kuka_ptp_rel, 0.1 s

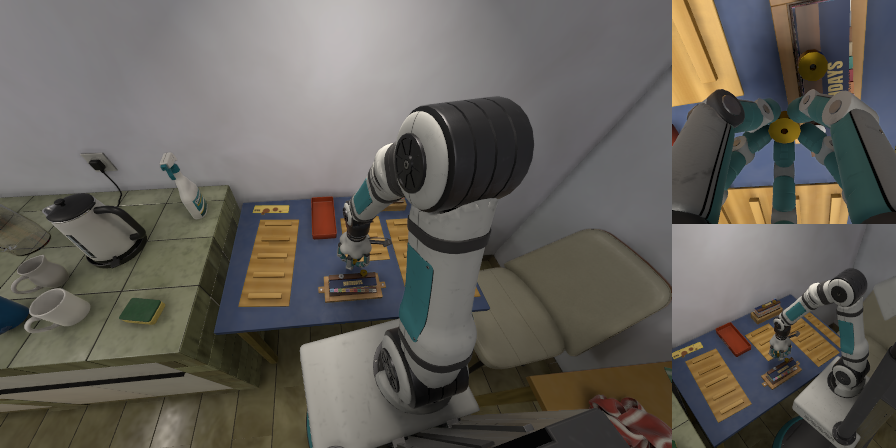R joints 0 14 136 -1 30 -106, 423 1 119, 0 -1 -100, -29 96 -1, 21, tips 0 -18 147, 18 -6 146, 11 15 146, -10 14 146, -17 -5 147. Torso joints 702. Base. Camera 16 168 844, 62 -16 -77, -24 -97 0

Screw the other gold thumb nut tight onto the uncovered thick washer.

PTP_REL {A1 -2.30, A2 -0.07, A3 0.80, A4 0.00, A5 -0.75, A6 1.74}
GRIP(5.5)
